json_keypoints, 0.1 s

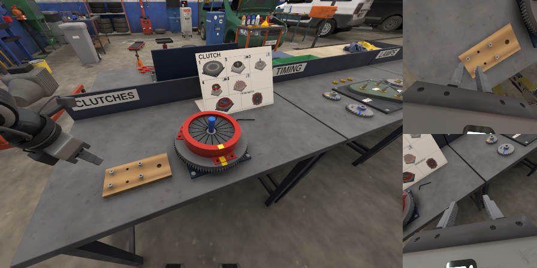R 343 -531 228, 76 -6 -64, -8 -100 0, 60. L 352 301 123, 26 -12 -96, -41 -91 0, 28. Base. Head 0 44. Camera 122 0 439, 72 0 -70, 0 -100 0
{"right": {"points": [251.3, -523.4, 305.5, 346.2, -491.5, 228.4, 339.7, -570.8, 228.5]}, "left": {"points": [321.1, 315.2, 237.6, 342.6, 279.4, 122.6, 362.3, 323.0, 122.7]}, "base": [0.0, 0.0, 0.000], "head": [0.000, 0.769]}

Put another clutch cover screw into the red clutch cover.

{"right": {"points": [251.4, -522.7, 305.9, 346.6, -491.4, 228.8, 339.5, -570.6, 228.9]}, "left": {"points": [339.6, 253.6, 216.2, 342.0, 224.2, 97.4, 367.0, 265.0, 97.5]}, "head": [0.002, 0.769]}
